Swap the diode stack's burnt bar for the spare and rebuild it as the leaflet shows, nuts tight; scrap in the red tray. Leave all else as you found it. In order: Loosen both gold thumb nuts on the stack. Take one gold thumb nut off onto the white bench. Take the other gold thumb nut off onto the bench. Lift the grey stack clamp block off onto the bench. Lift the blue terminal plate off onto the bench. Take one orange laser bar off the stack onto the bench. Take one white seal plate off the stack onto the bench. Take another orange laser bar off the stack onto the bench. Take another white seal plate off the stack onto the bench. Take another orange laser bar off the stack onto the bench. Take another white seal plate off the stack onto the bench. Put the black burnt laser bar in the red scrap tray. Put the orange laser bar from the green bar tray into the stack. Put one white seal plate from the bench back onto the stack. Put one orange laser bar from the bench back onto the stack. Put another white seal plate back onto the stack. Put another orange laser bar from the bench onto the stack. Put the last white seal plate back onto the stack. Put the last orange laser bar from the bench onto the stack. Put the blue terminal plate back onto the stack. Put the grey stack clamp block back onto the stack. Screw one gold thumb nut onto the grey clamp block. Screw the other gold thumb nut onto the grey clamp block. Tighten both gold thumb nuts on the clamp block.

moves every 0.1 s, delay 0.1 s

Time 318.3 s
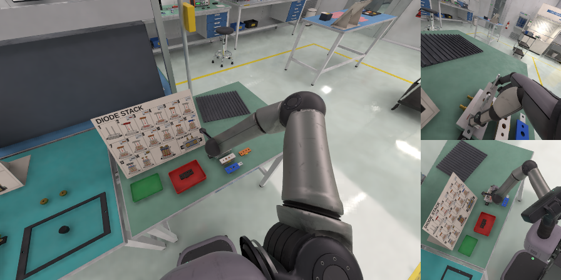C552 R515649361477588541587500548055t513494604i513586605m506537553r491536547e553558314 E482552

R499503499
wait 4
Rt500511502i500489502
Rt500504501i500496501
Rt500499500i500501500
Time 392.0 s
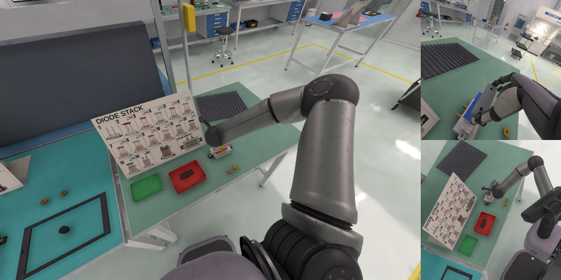C552 R516632359478588541588499548049t513497605i512580605m505538553r492536547e557545309 E482552

hold
hold
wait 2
R499500499
R499501499
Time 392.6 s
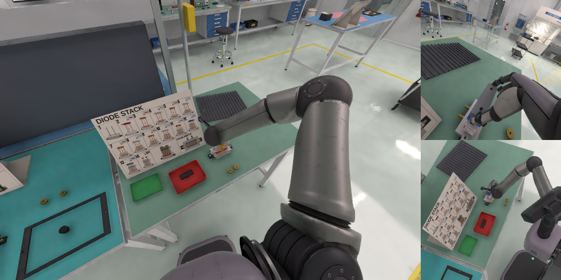C552 R515633361478588541588499548049t513497605i512580605m505538553r492536547e555546310 E482552

R499503499
R499504499
R500505499
R500505500
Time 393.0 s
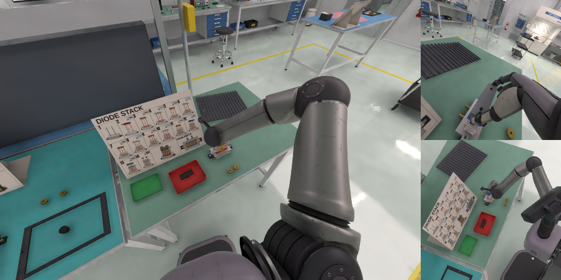C552 R515634361478588541588499548049t513497605i512580605m505538553r492536547e555547310 E482552

R501505500
R501505500
R501504499
R499502499
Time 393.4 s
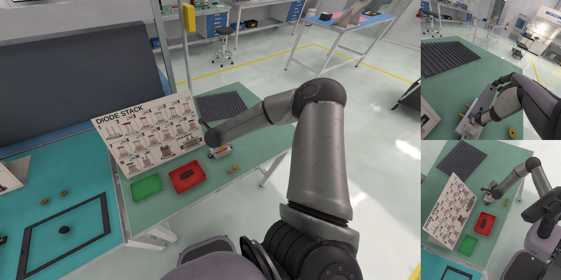C552 R515636361478588541588499548049t513497605i512580605m505538553r492536547e555548311 E482552

R497501498
R495500497
hold
R498500498
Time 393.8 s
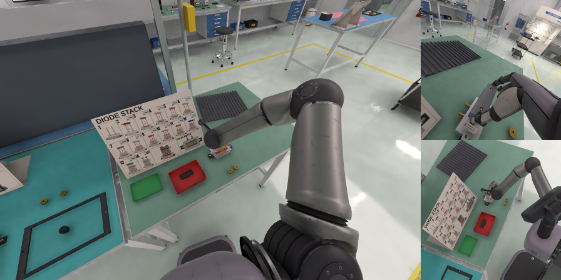C552 R515637361478588542588499548049t513497605i512580605m505538553r492536547e554548311 E482552

R499500500
R499500502
hold
R499500500
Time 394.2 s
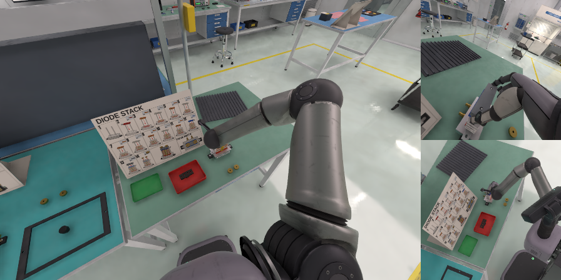C552 R515637361478588541588499548049t513498605i512580605m505538553r492536547e554549311 E482552

R500499498
R501499496
hold
R499499499
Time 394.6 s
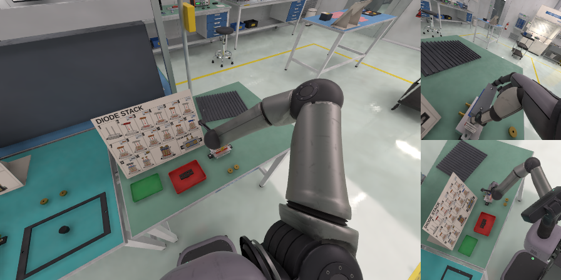C552 R515637360478588541588499548049t513498605i512580605m505538553r492536547e554549311 E482552

R499501500
R498503500
R499505500
R499506499
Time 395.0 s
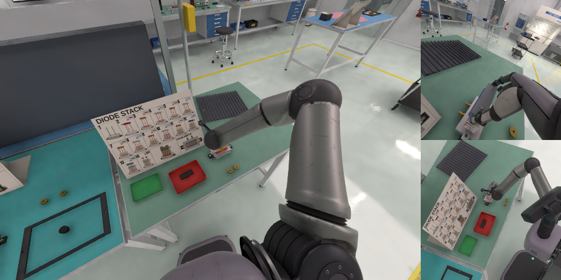C552 R515638361478588541588499548049t513498605i512580605m505538553r492536547e554549311 E482552

R499505499
hold
hold
hold
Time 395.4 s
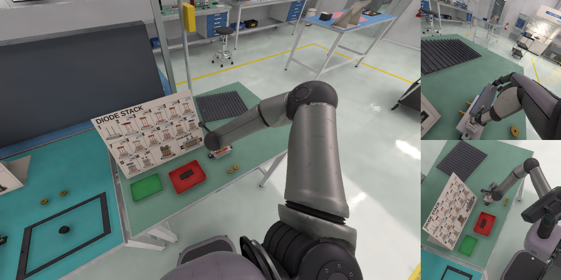C552 R515640361478588541588499548049t513498605i512580605m505538553r492536547e553550312 E482552

Rt500518501i501482501
Rt500506501i500494501
Rt500499500i500501500
Rt500498500i500502500
Rt500497500i500503500
Rt500497500i500503500
Rt500495499i500506499m500499504r500499504
Rm500500505r500498505
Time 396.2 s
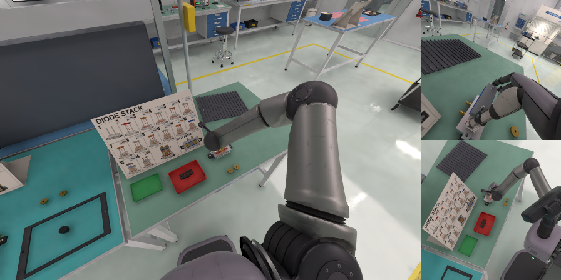C552 R515640361478588541588499548056t513493604i512586605m505538553r492536547e553550312 E482552

Rm500500505r500498507
Rm500500505
Rm500499504r500500504
Rm500499503
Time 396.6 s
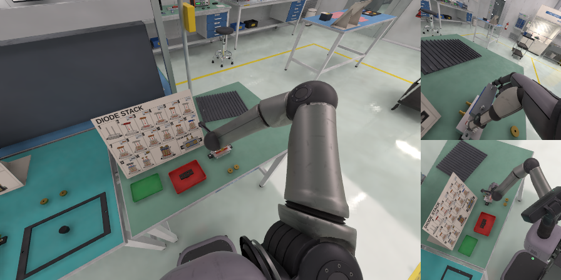C552 R515640361478588541588499548060t513490603i512588604m505537560r492534554e553550312 E482552

R500498499
R501489496m500500501e506497497
R503481492499499499500e512491493
R506481480494490496500
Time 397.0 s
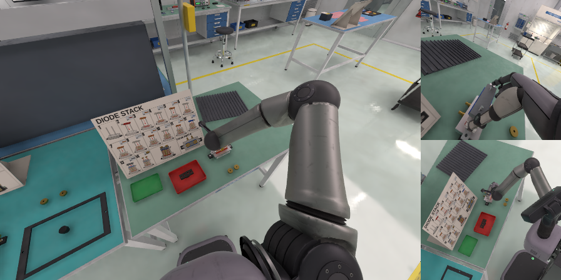C552 R515638360478588541588499548060t513489603i512588604m505536562r492534555e554550311 E482552

R510489468489479492500
R512501458486470488500
R512512455485466486500
R511524458486466485500
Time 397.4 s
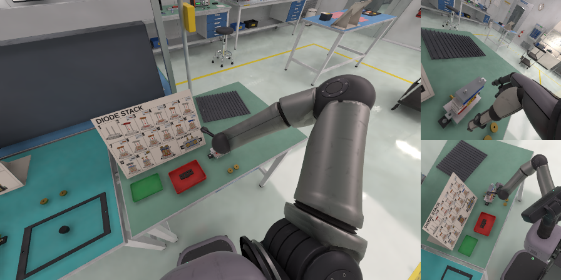C552 R519636349479595524572498569060t513489603i512588604m505537562r492534555e562544307 E482552

R510534463488468485500
R509542471490473486500
R508546478493477488500e489522515
R507542485495482490500e488525515
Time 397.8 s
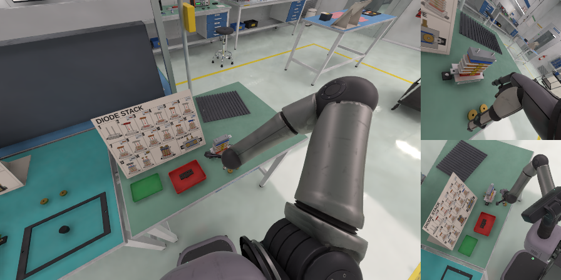C552 R523648336491600505542499591060t513489603i512588604m505537562r492534555e563545306 E482552

R505535489497486492500
R503522493498492495500
hold
R499502498
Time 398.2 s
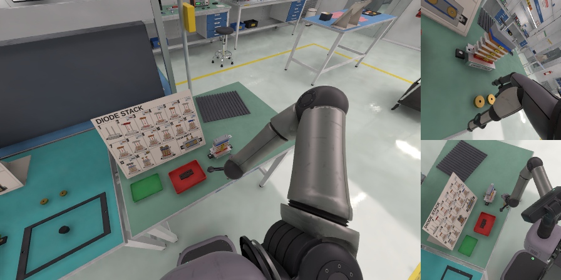C552 R525660332500600500527500596060t513489603i512588604m505537562r492534555e559552311 E482552

hold
R499499499
hold
hold
hold
hold
R499499500
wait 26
Rt500511501i500493501
Rt500516501i500488501
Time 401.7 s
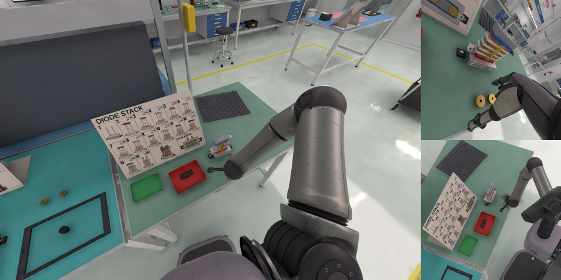C552 R525660332500600500527500596060t513490603i512588604m505537562r492534555e558553311 E482552

Rt500515501i500488501
Rt500512500
Rt500511500i500492499
Rt500506500i500491500
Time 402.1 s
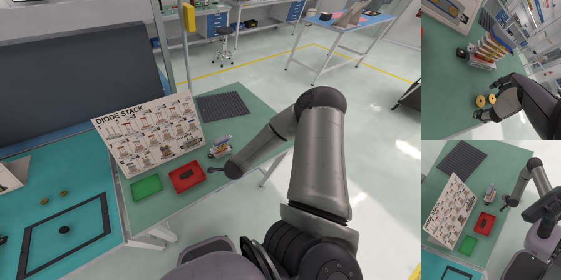C552 R525660332500600500527500596035t513508605i512574606m505537562r492534555e558553311 E482552

Rt500504500i500491500
Rt500502500i500495500
Rt500504499i500496499
Rt500499500i500499500
Rt500501500
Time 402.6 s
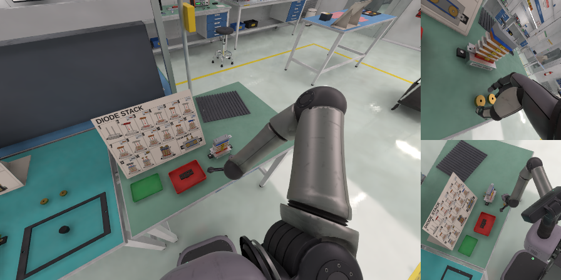C552 R525660332500600500527500596023t513514604i512564605m505537562r492534555e558553311 E482552

R500500499i500501500
Rt500501500
hold
R500500499
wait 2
R500500499
R500501499
R500506499
R500510499
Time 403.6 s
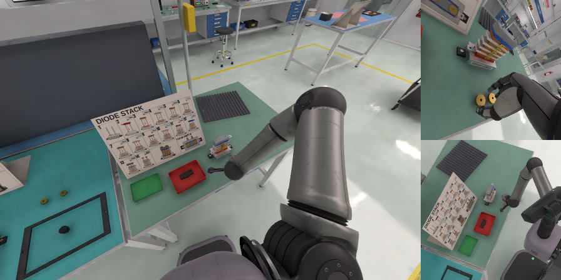C552 R525661332500600500527500596023t513514604i512564605m505537562r492534555e559553311 E482552

R499512499
R499510500
R499506499
hold
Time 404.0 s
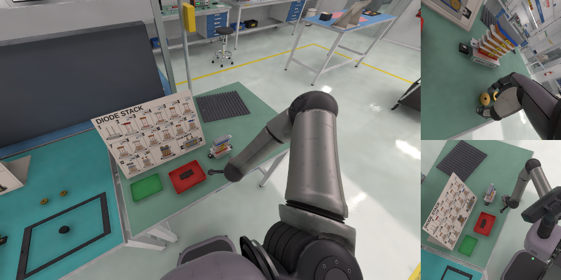C552 R525665332500600500527500596023t513514604i512564605m505537562r492534555e558556313 E482552

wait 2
Rt500505500i500495500
hold
Ri500495500
Rt500504500i500495500
